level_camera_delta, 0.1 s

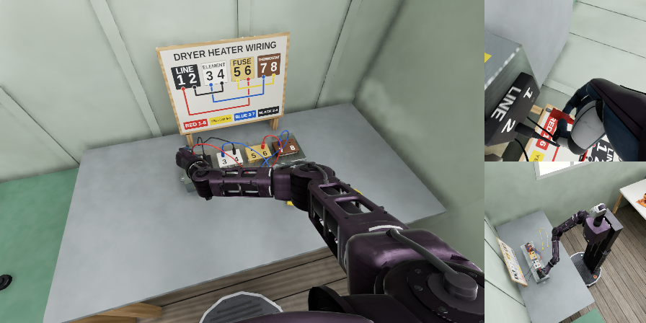R -165 566 460, 14 45 88, -99 -2 17, 3, tips 15 27 90, 15 48 92, 6 38 53, -8 36 47, -19 36 43. Base. Head -15 53. Camera 1523, 0 80 60, 100 0 0

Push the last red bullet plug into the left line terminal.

R490518515504501500497t501506497i501493497r500499501l500500500
